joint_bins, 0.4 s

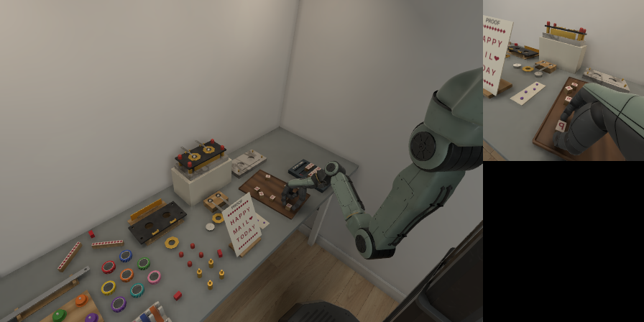R joints 32 -2 102 41 -87 -35, 483 -54 34, -10 39 -91, 97 26 0, 14, tips 20 33 148, 20 80 150, 8 52 90, -13 48 79. Torso joints 754. Base. Camera 3 678 931, 59 -52 -62, -62 -78 5

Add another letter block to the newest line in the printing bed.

128 128 128 128 128 128 26 128 129 128 128 125 128 128 128 128 128 128 128 128 128 128 128
